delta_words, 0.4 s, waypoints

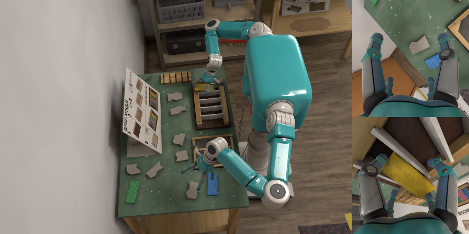R 15 1459 1204, -28 96 -1, -96 -28 -4, 113, tips 0 -64 123, 53 0 125, 0 63 123, -55 0 125. L -44 1363 606, -43 89 -17, -3 18 98, 126, tips 0 73 123, 73 0 123, 0 -73 123, -73 0 123. Base. Camera 1509, -9 82 56, 99 11 0

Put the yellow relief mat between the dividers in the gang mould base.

R down 9 tipaway 0 close 15t500506501i500500500m500491502r500500500 L right 0 B500500500
